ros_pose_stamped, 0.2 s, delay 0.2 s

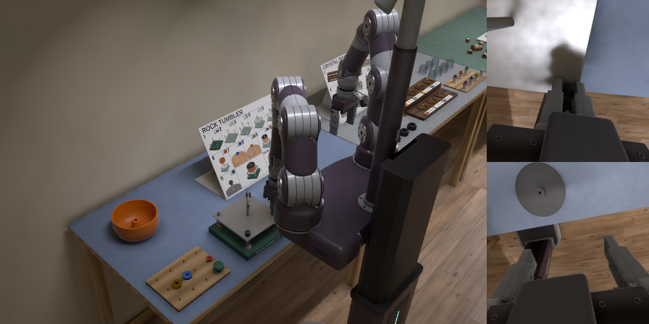R 282 -344 306, -1 0 -100, 0 -100 0, 94. L 285 -2 106, 0 0 -100, -8 -100 0, 17. Base. Camera -534 1012 1219, 57 -59 -57, -72 -70 0
right_pose: {position: {x: 0.2823, y: -0.3440, z: 0.3063}, orientation: {x: -1.000, y: 0.000, z: 0.004, w: 0.002}}
right_gripper: {position: 0.0940}
left_pose: {position: {x: 0.2849, y: -0.0016, z: 0.1062}, orientation: {x: 0.999, y: -0.038, z: -0.002, w: 0.000}}
left_gripper: {position: 0.0169}
base: {forward: 0.0000, left: 0.0000, turn_left: 0.000}

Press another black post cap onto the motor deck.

right_pose: {position: {x: 0.2817, y: -0.3438, z: 0.3066}, orientation: {x: -1.000, y: 0.000, z: 0.004, w: 0.002}}
left_pose: {position: {x: 0.2839, y: -0.0019, z: 0.0960}, orientation: {x: 0.999, y: -0.038, z: -0.002, w: 0.000}}
left_gripper: {position: 0.0076}
